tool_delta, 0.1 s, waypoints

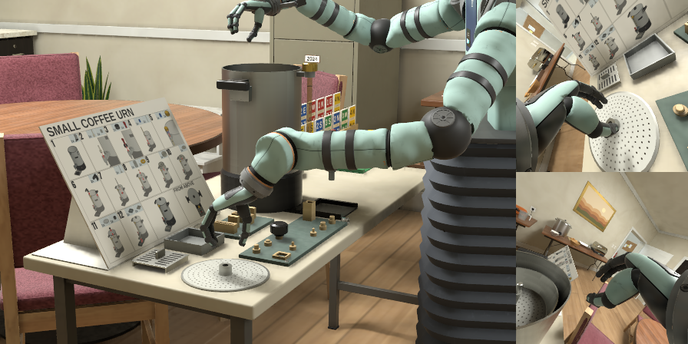R -39 146 2032, -29 84 -46, -79 -48 -38, 32, tips 13 17 105, 20 61 105, 6 61 105. L -56 486 1438, -1 100 2, 100 1 -6, 39, tips 13 -13 104, 20 -65 105, 6 -65 105. Base. Camera 548, 0 24 97, 100 0 0

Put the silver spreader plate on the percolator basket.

R500500500t500500500i500500500 L483500515499498496499t499501501i500500500m499500499 B500500501
